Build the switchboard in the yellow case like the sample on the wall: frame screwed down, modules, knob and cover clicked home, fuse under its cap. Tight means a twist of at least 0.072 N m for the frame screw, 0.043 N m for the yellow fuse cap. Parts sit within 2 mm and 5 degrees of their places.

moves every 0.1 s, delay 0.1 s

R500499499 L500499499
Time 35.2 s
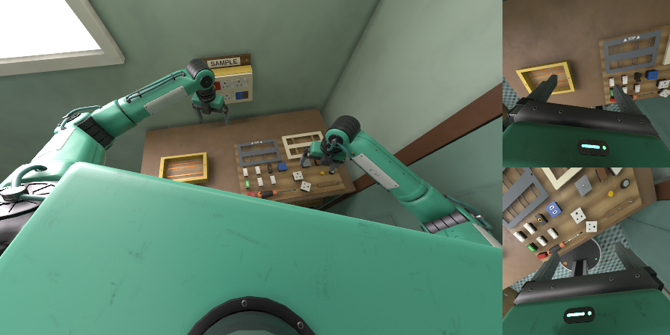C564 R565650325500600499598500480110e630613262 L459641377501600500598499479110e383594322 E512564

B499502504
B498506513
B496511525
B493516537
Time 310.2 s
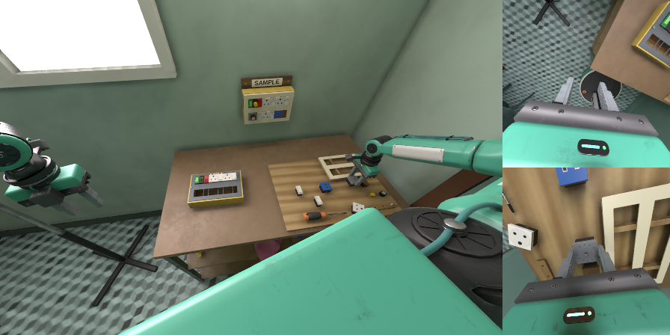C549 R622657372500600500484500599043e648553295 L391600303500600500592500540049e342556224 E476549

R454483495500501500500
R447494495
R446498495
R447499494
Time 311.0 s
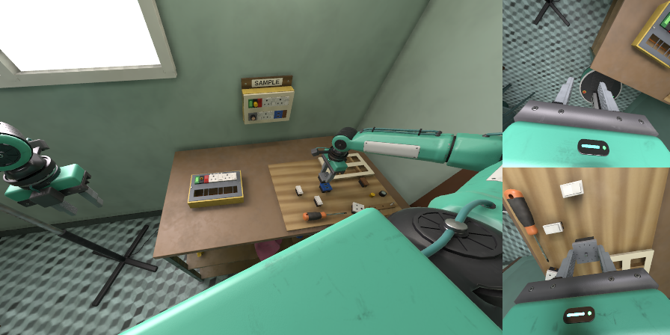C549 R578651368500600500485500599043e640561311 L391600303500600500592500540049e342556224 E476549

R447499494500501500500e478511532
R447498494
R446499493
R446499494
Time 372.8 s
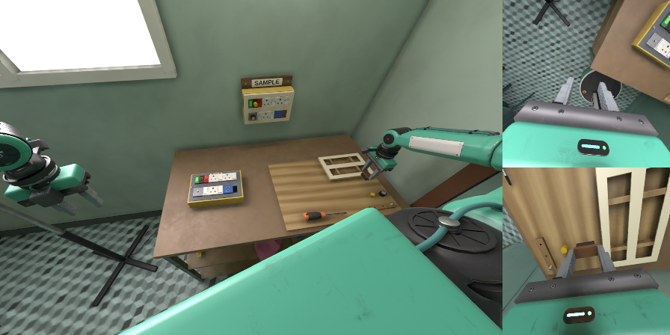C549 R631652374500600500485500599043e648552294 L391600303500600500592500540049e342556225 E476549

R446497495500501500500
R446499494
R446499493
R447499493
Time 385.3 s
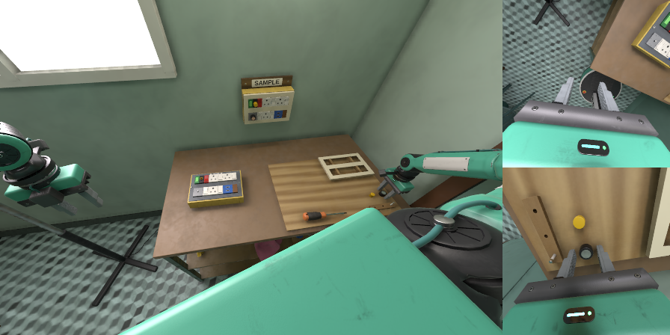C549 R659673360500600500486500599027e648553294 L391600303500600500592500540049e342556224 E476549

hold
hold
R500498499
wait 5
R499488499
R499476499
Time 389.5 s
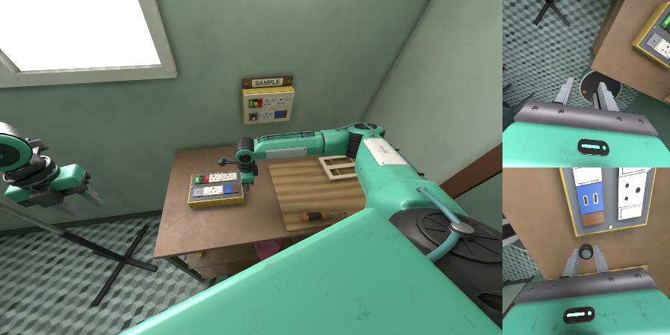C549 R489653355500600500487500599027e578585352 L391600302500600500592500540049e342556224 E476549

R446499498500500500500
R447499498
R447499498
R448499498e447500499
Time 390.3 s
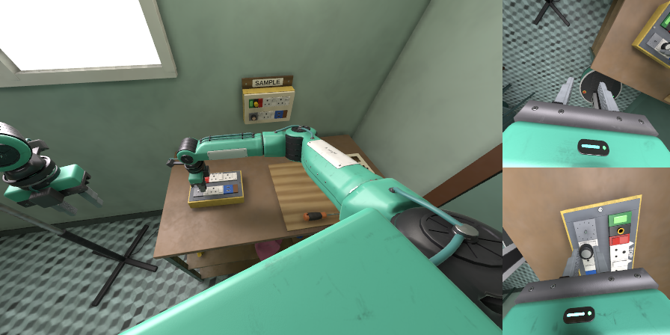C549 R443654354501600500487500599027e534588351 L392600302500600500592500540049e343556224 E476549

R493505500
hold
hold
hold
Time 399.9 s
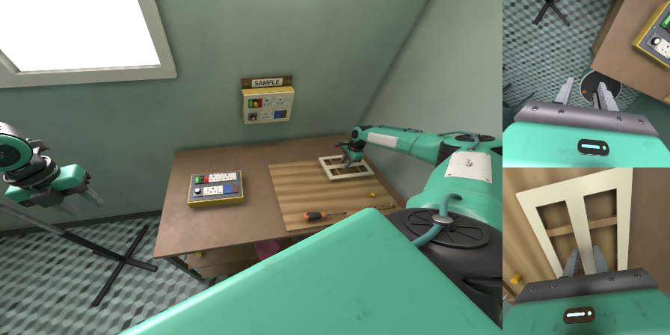C549 R626671403500600500486500599025e632571321 L391600303500600500592500540049e342556224 E476549

hold
hold
R500489499
R499477499
R496465498
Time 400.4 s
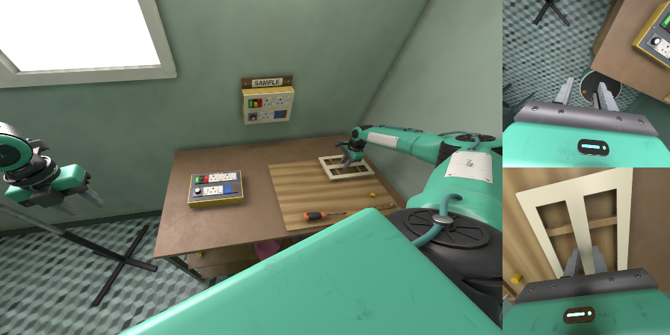C549 R626668403500600500486500599025e633569319 L391600303500600500592500540049e342556224 E476549

R490458496
R475465493
R460478490
R453489489
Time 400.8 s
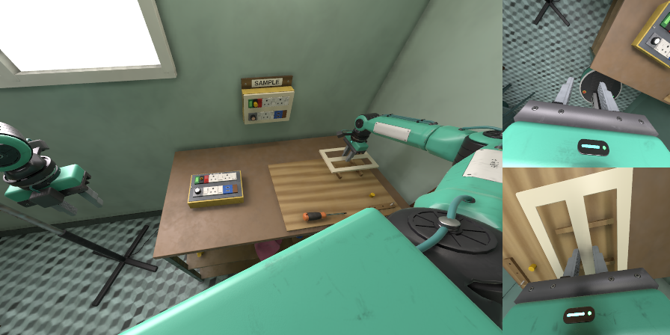C549 R618653401500600500486500599025e637564316 L391600303500600500592500540049e342556224 E476549

R450496489e496498506
R449499488
R449498488500501500500
R450499487
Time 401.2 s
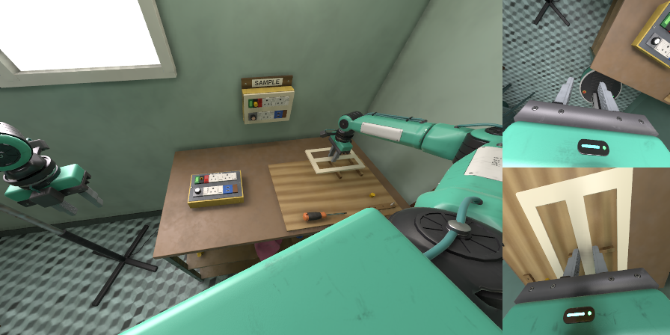C549 R596652396500600500486500599025e635564318 L391600303500600500592500540049e342556224 E476549

R450498488
R449498488
R449499488
R450499488
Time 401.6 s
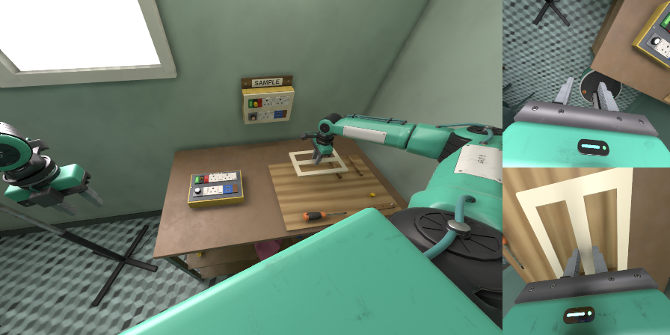C549 R573651391501600500487500599025e629568324 L391600303500600500592500540049e342556224 E476549

R450499488
R450498488e478506521
R450498489
R450498489
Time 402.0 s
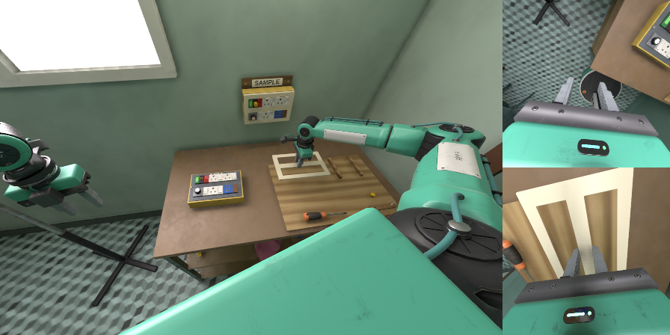C549 R551651386500600500487500599025e620571333 L391600303500600500592500540049e342556224 E476549

R450499488500501500500
R450499488
R450499488
R450499488e465508520
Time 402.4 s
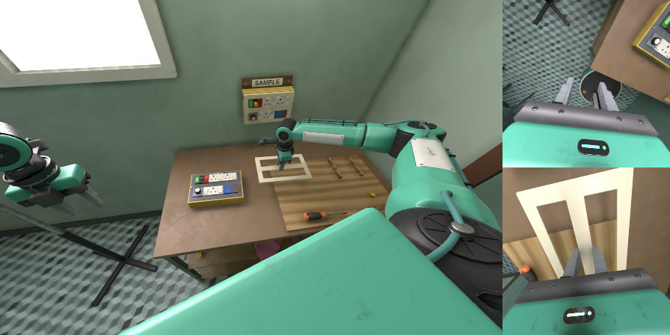C549 R528652381501600500488500599025e607576341 L391600302500600500592500540049e342556224 E476549

R451499488e463507519
R450498488e462509517
R450499488e459509516
R450499488e457508515
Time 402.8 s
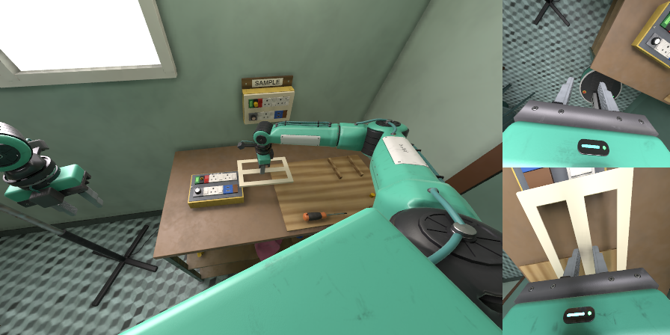C549 R509652377501600500488500599025e595579347 L391600302500600500592500540049e342556224 E476549

R451499489500501501500e457508512
R451499489e455508510
R451498488e453507508
R451498488e452507506
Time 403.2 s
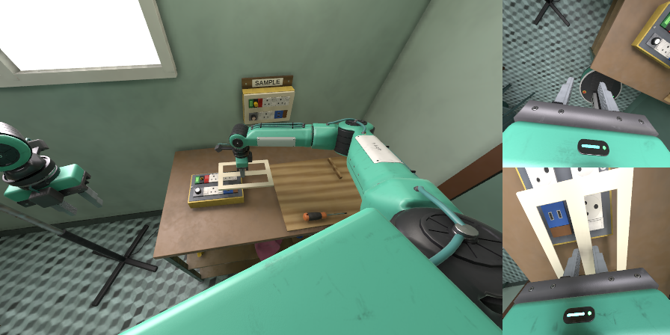C549 R487652372500600499489501599025e577582353 L391600302500600500592500540049e342556224 E476549

R451499489e452505504
R453500489
R458501490
R470503492
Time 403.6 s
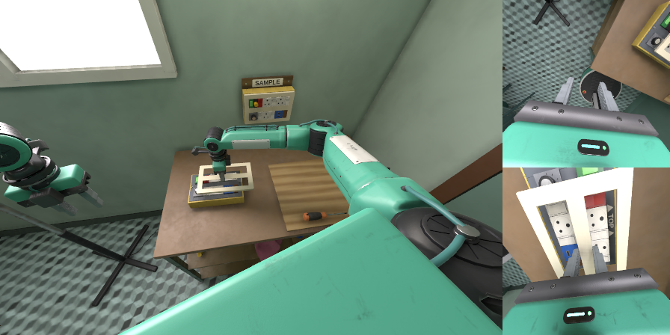C549 R462652367500600499489501599025e552585354 L392600302500600500592500540049e343556224 E476549

R482506495
R493504498
hold
hold
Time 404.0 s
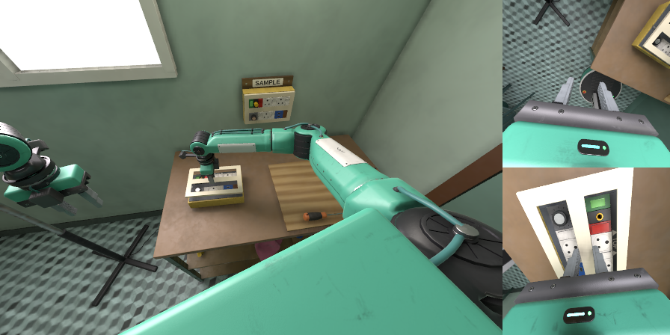C549 R455654365500600500489500599025e547586354 L392600302500600500592500540049e343556224 E476549

R502499499500501500500
R501499499
hold
hold
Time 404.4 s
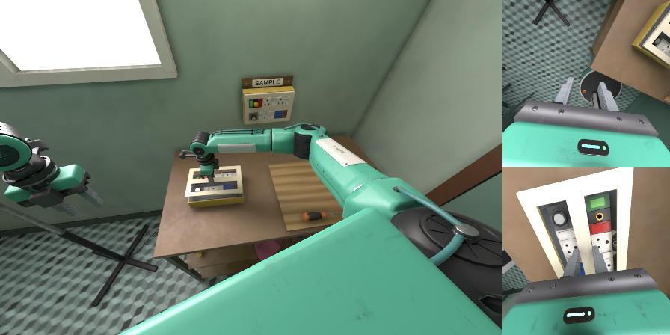C549 R455654365500600500489500599025e547586354 L392600302500600500592500540049e343556224 E476549

hold
R503499500
hold
R503499500
hold
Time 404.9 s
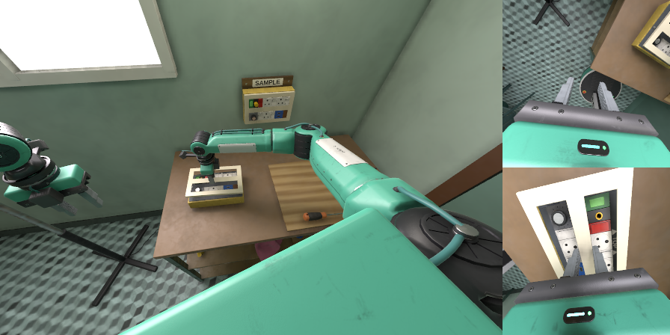C549 R455654365500600500489500599025e547586354 L392600302500600500592500540049e343556224 E476549

R501499499
hold
hold
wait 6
R501504499501499498500
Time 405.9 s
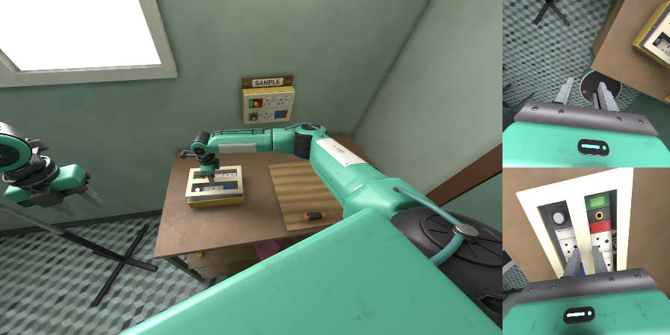C549 R455654365500600500489500599025e547587354 L392600302500600500592500540049e343556224 E476549

R500508499501498497500
R500508499
R501507499500499500500
R502507499
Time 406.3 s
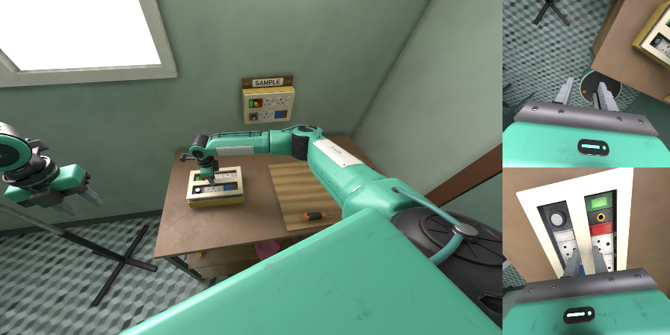C549 R455658365503600500488500599025e545587353 L392600302500600500592500540049e343556224 E476549

R501507500
R501507500
R501506499500500500510
R501503499500500500509
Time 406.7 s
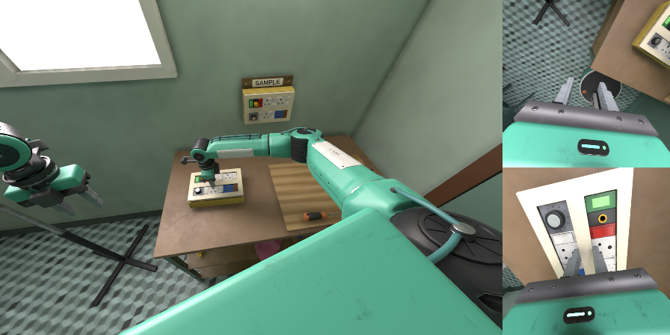C549 R455662365503600500487500599031e545590352 L392600302500600500592500540049e343556224 E476549

hold
hold
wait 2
R504499500500500501500
R507497500
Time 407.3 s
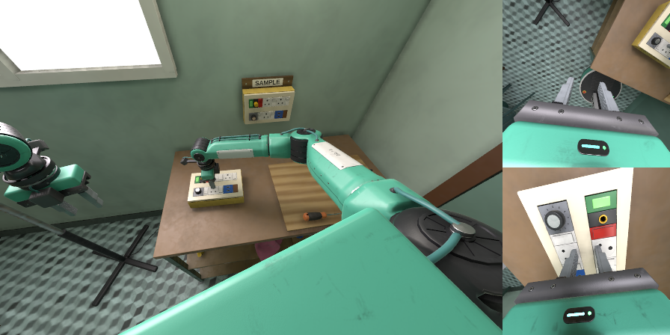C549 R455662365503600500487500599034e545590352 L391600302500600500592500540049e343556224 E476549

R507496500500500502500
R506496501
R505497500
hold
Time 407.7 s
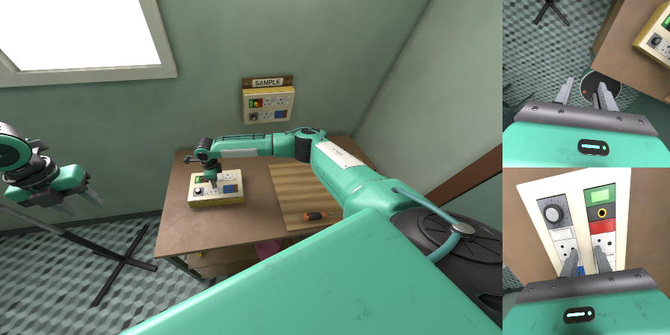C549 R458660366500600500487500599034e548589353 L392600302500600500592500540049e342556224 E476549

hold
R501499500500500500466
hold
hold
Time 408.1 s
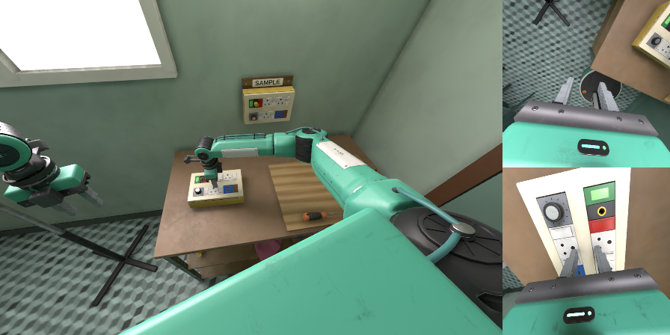C549 R458660366501600500487500599013e549589353 L392600302500600500592500540049e343556224 E476549

hold
R501500499
R501503499
R501507499
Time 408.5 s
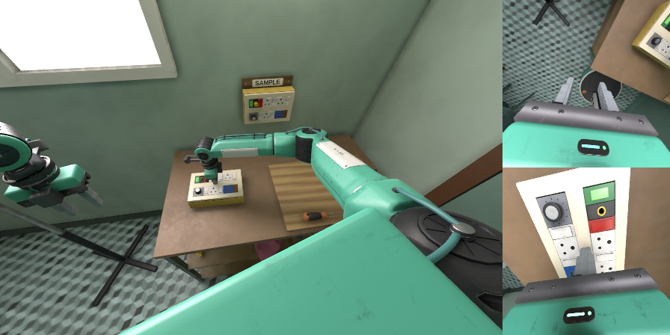C549 R458661366501600500487500599000e548590353 L392600302500600500592500540049e343556224 E476549

R501508499e497502499
R501509499e497502499
R501513499e497505498
R501516499
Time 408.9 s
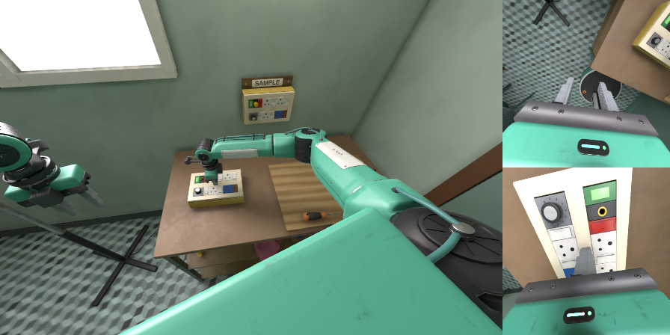C549 R457662366500600500487500599000e548590353 L391600303500600500592500540049e342556224 E476549

R501516499
hold
hold
R501506499
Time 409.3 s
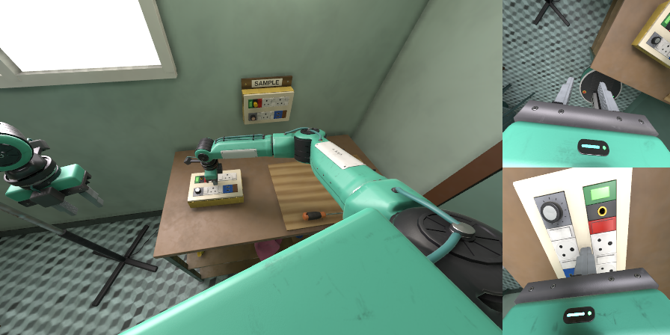C549 R457662367500600500487500599000e547590354 L391600303500600500592500540049e342556225 E476549

R503495499
R514482498
R528471496500500501524
R543478494
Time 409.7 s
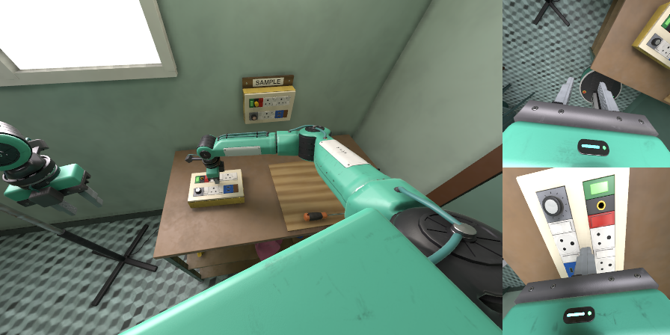C549 R464655365500600500487500599000e556586354 L392600302500600500592500540049e343556224 E476549

R551491493
R553499494e548494496
R553500494e549493493
R553500494e548493490
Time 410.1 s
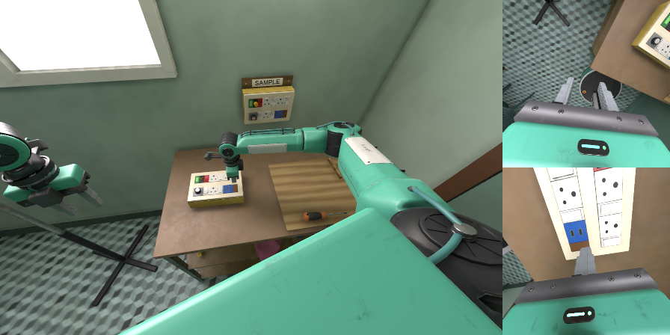C549 R483653363500600500487500599000e572584353 L391600302500600500592500540049e342556224 E476549

R554500493
R553500493
R553500494
R553500494
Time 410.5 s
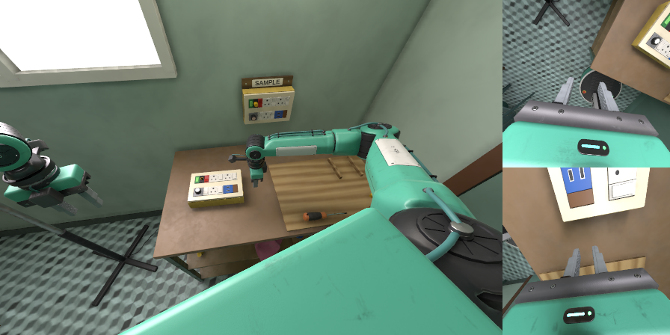C549 R506654360500600500487500599024e594581347 L391600302500600500592500540049e342556224 E476549

R553499494
R552499494500499500500
R552500494
R552500493
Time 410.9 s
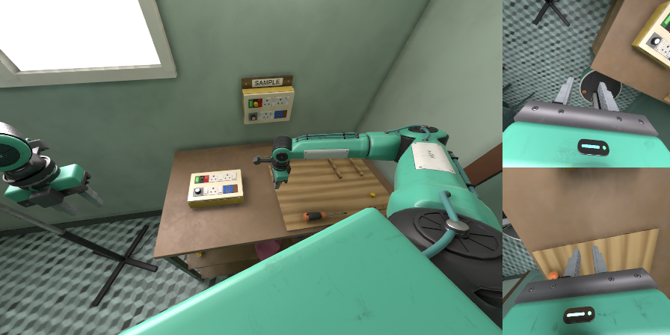C549 R533654358500600500486500599024e619575333 L391600303500600500592500540049e342556224 E476549

R553500493
R553499494
R552499493
R552499493
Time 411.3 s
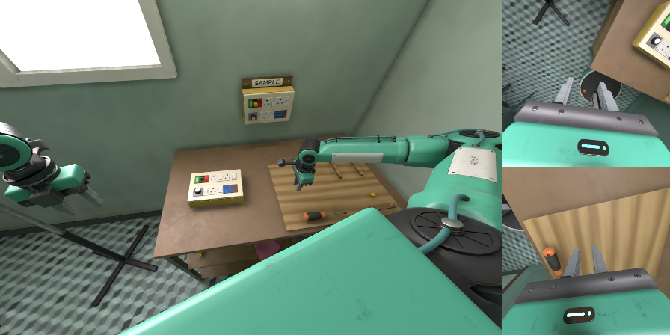C549 R553654356500600500486500599024e632569322 L391600303500600500592500540049e342556224 E476549

R552500494
R552500494
R552499493
R552499493
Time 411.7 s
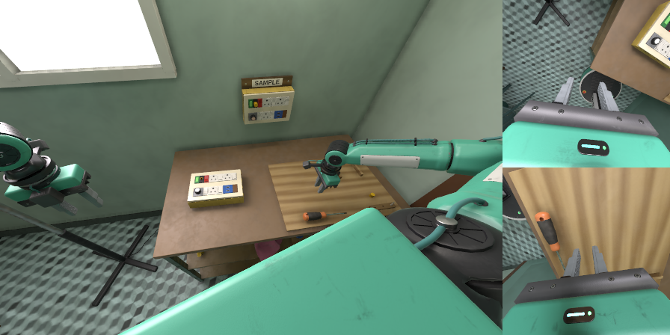C549 R576654353500600500486500599024e643559306 L391600303500600500592500540049e342556224 E476549

R553499494e514482468
R552499493e510486471
R552499493e509486471
R552500493
